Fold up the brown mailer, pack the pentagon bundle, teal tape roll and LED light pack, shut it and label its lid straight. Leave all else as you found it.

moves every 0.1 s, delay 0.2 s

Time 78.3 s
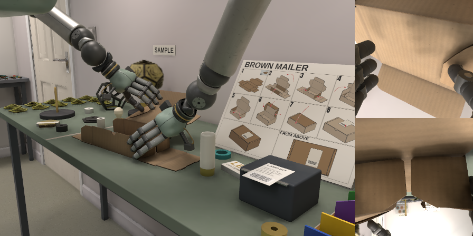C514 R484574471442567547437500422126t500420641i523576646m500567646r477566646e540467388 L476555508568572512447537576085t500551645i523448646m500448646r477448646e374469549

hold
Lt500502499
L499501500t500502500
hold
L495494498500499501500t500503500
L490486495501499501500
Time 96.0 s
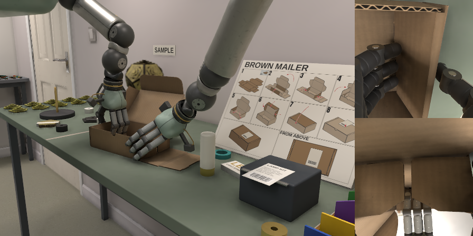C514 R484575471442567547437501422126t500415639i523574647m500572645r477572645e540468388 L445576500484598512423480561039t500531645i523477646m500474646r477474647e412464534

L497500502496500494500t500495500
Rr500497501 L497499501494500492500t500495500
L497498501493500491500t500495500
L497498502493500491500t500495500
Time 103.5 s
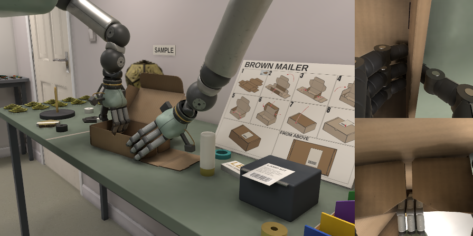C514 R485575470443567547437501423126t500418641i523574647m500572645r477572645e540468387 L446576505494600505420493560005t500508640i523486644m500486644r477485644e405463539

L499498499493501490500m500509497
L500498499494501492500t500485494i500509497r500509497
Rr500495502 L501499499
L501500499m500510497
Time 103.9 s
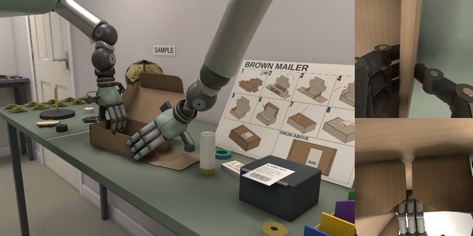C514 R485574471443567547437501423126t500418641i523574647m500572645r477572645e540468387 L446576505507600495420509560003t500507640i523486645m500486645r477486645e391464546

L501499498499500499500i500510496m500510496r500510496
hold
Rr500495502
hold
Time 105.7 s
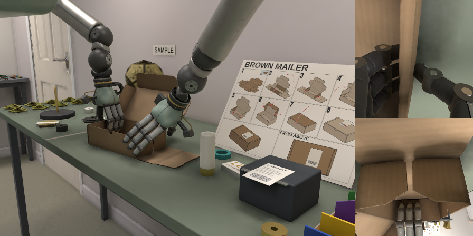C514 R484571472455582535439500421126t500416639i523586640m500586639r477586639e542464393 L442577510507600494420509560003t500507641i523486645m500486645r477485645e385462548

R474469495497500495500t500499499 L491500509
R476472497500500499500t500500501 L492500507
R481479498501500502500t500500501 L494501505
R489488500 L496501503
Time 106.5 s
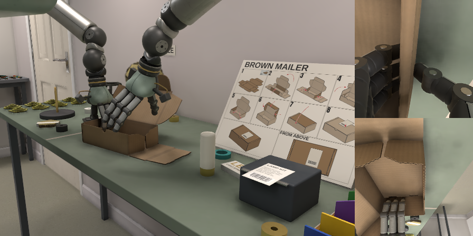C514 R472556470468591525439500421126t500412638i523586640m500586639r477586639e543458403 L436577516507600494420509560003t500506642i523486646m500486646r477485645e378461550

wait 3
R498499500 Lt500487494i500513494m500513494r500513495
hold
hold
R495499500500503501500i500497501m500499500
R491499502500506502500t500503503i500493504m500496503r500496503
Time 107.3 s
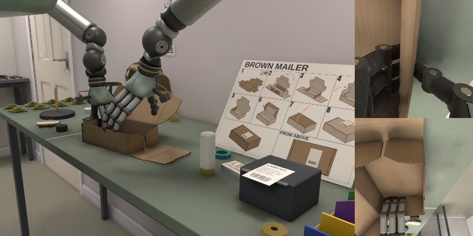C514 R472556470468591525439500421126t500412637i523586640m500586639r477586639e543458403 L436577516507600494420510560003t500507642i523486646m500486646r477485645e378461550

R488499503499507503500t500507505i500490506m500492505r500493505
R487499504499508503500t500510507i500489506m500490507r500490507
R487499504499509503500t500512506i500488504m500488506r500488506
R487498504500509503500t500513504i500488502m500488504r500488504
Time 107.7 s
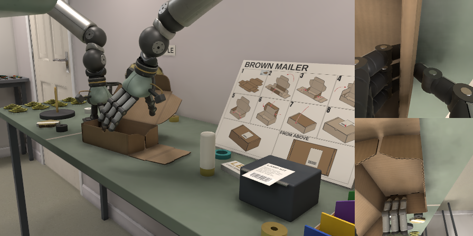C514 R469556471467591527434498425126t500414639i523581643m500583641r477584641e543460404 L436577516507600494420509560003t500507642i523486646m500486646r477485645e378461550

R486498505500509504500t500513502i500489500m500488501r500488501
R486499504499509504500t500508500i500490500m500489500r500489500
R487499504499509503500t500502500i500490500m500490500r500490500e498505509
R487499504500509503500t500501500i500490500m500490500r500490500e498504508
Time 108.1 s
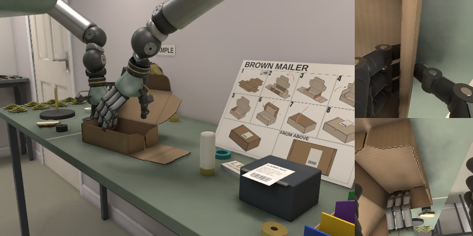C514 R463555473466589530424493435122t500429645i523566647m500568647r477569647e542463407 L436577516508600494420509560003t500507642i523486646m500486646r477485645e378461550

R487499504500508504500t500504500i500489500m500489500r500489500 Lt500488495m500514494
R487499504500509504500t500508500i500489500m500489500r500488500
R487499504499509503500t500511500i500488500m500489500r500488500
R486499504499509503500t500511500i500488500m500489500r500489500
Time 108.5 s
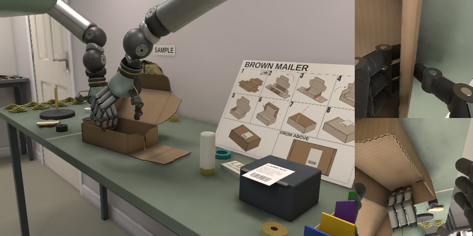C514 R458555475465588534417488445106t500432645i523554647m500556647r477557647e541465410 L436577516508600494420509560003t500507642i523486646m500486646r477485645e378461550

R486499504500508503500t500511499i500495500m500489500r500489500
R486499504500508503500t500510499i500495500m500496500r500495500
R487499504500507503500t500511500i500497500m500495500r500495500
R487500506500505502500t500511500
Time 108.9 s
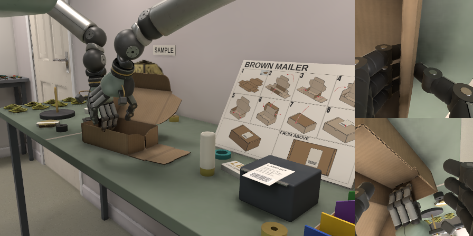C514 R452555477466586538411484457082t500444646i523541647m500543647r477543647e540469412 L436577516508600494420509560003t500507642i523486646m500486646r477485645e378461550

R487501508t500511500i500498500
R487501509t500506500i500496500m500496500r500496500
R487501509t500499500i500499500m500499500r500499500
R487501509t500501500
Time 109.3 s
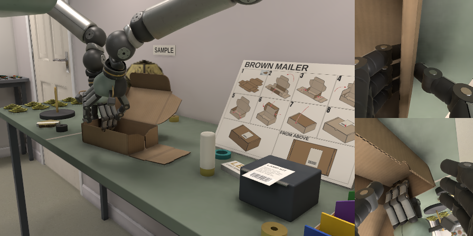C514 R447555480466585540409481464066t500455645i523539647m500539647r477539647e537473417 L436577516507600494420509560003t500507642i523486646m500486646r477485645e378461550

R487502509t500502500i500500499m500500499r500499500
R487502509t500512498i500495499m500495499r500495499e493502520
R488501509t500501500i500501500m500501500r500501500e493501519 Lt500488495r500514494
R488501509t500501500i500501500m500501500r500501500
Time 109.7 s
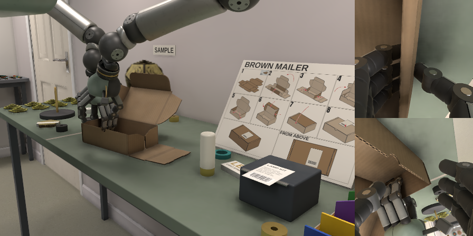C514 R441556484466585540409481464063t500457645i523537647m500537647r477537647e534475425 L436577516508600494420509560003t500507642i523486646m500486646r477485645e378461550

R488505508r500503500
R488510507i500502500
R489516507m500501500r500501500
R490521506
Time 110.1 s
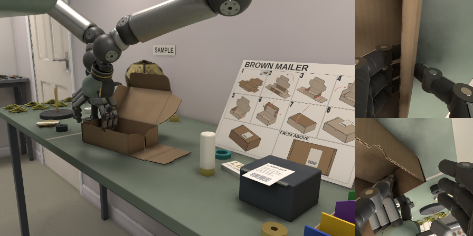C514 R436558488466585540409481464059t500461645i523537646m500537646r477537646e531477432 L436577516508600494420509560003t500507642i523486646m500486646r477486645e378461550

R491523506
R490523506
R490521507500500500500
R489518507
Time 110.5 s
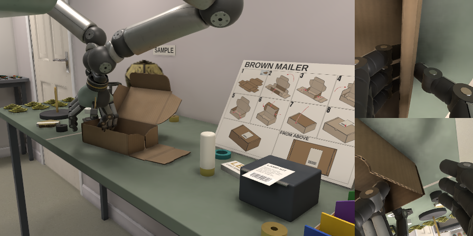C514 R432566491466585540409481464059t500461645i523538646m500538646r477538646e526483435 L436577516508600494420509560003t500507642i523486646m500486646r477486645e378461550

R489515507
R489512507e489506511
R490507507
R492503505
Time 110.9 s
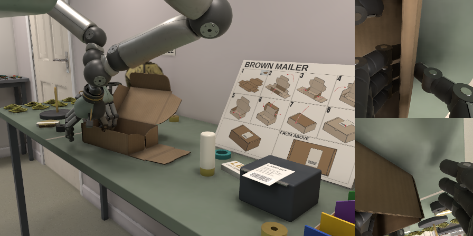C514 R427575495466585540409481464059t500461645i523538646m500538646r477538646e520489437 L436577516508600494420509560003t500507642i523486646m500486646r477486645e378461550

R495501502
hold
hold
R498499500
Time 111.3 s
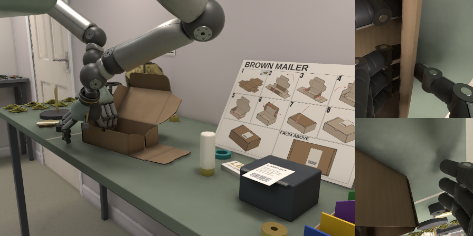C514 R424577497467585540409481464060t500460645i523538646m500538646r477538646e517490441 L436577516508600494420509560003t500507642i523486646m500486646r477486645e378461550

R497498501
R496498502
R497497501
R498498500
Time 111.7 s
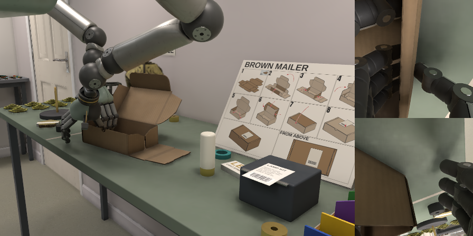C514 R423576498466585540409481464060t500460645i523538646m500538646r477538646e517491441 L436577517508600494420509560003t500507642i523486646m500486646r477486645e378461550

L499501499
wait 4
R500499499
hold
hold
hold
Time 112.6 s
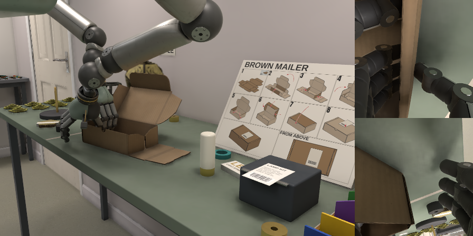C514 R423576498466585540409481464060t500460645i523538646m500538646r477538646e516491442 L436577517508600494420509560003t500507642i523486646m500486646r477486645e378461550

R499500500
R498500501
R498500501
R498500501 Lt500489496i500513494m500514493r500515493
R498500500
hold
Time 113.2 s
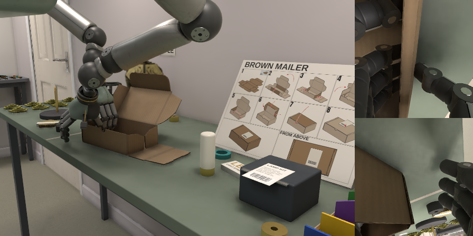C514 R422576499466585540409481464060t500460645i523538646m500538646r477538646e516491442 L436577517508600494420509560003t500507642i523486645m500486646r477486645e378461550

hold
R499502500
R499505500
R499506499
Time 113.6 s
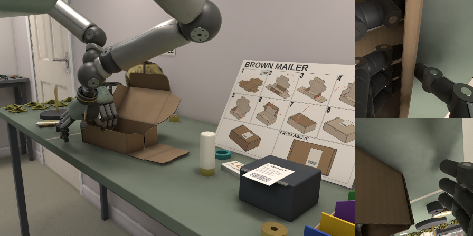C514 R422576499466585540409481464060t500460645i523538646m500538646r477538646e516491442 L436577517507600494420509560003t500507643i523487645m500486645r477486645e378461550

R499507499
R499507499
hold
hold
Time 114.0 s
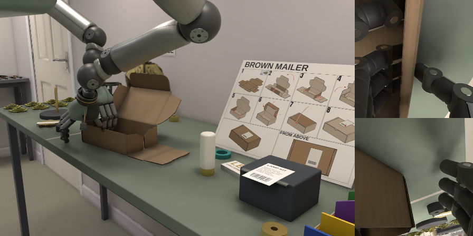C514 R422577499467585541408482464059t500461644i523538646m500538646r477538646e515491442 L436577517507600495420509560003t500507643i523487645m500486645r477486645e378461550

L499500500
hold
hold
Rt500498501
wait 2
Rt500498502
hold
Rt500497502 Lt500491497i500509496m500510496r500511495
Lt500498499i500503499m500503499r500503499
L499501499t500501500i500499500m500499500r500499500
hold
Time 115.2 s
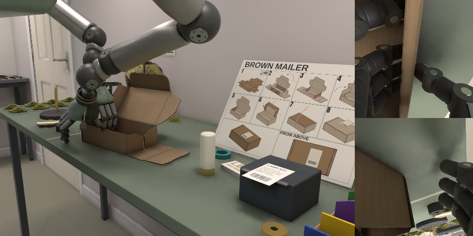C514 R422577499468585541408483464059t500461645i523538646m500538646r477538646e515491442 L436577517507600495420509560003t500507643i523487645m500486645r477486645e378461550

Lt500501500m500500499
Lt500501500i500499499m500499499r500500499
Lt500504500i500497500m500497500r500497500
Rt500497501 Lt500511501i500492500m500493500r500492500
Lt500515502i500493501m500494501r500492501
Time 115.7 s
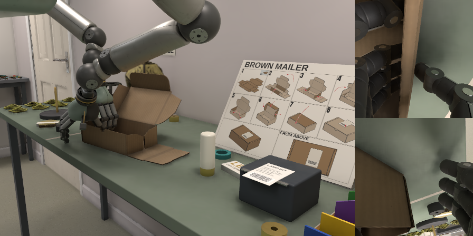C514 R422577499468585541408483464059t500461645i523538646m500538646r477538646e515492442 L436577517507600494420509560007t500509643i523485645m500484645r477484645e378461550

Lt500511502i500496501r500495501
Lt500506501m500499501r500499501
Li500501501m500501501r500502501
Rt500496501 L500496499500500499500r500503500
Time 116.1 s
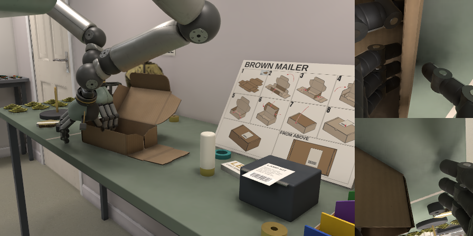C514 R422577499468585541408483464059t500461645i523538646m500538646r477538646e515492442 L436577516507600494420509560024t500520644i523478646m500478646r477477646e378462550

L498485498498500496500i500501500
L496473497496500495500
L495467499496501496500
L494468501498501498500
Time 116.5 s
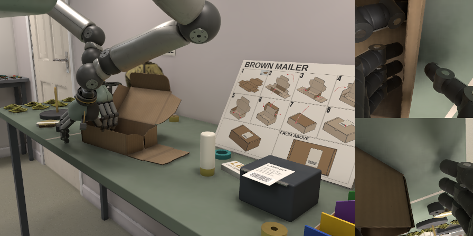C514 R422577499468585541408483464059t500461645i523538646m500538646r477538646e515492442 L436575516510599493421512560025t500522645i523479647m500479647r477479647e375460551

L492480505
L492493506e491492502
L494504504e496498501
L498508502
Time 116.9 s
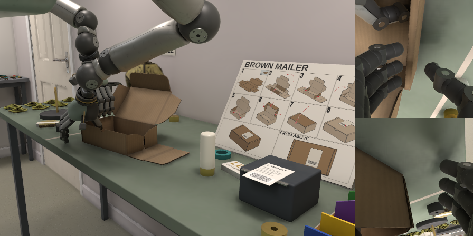C514 R422577499468585541408483464060t500460645i523538646m500538646r477538646e515492442 L433562516514598490422517560025t500522645i523479647m500479647r477479646e367453553

L499510500
L500510499
L499511500
L498513501
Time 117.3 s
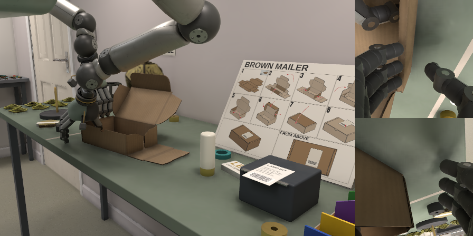C514 R422577499468585541408483464060t500460645i523538646m500538646r477538646e515492443 L432565517514598489422517560025t500522645i523480646m500480646r477479646e366454553

Lm500498501r500499501
L497512501i500498502m500497502
Lr500498502
Rt500498500 Li500497503
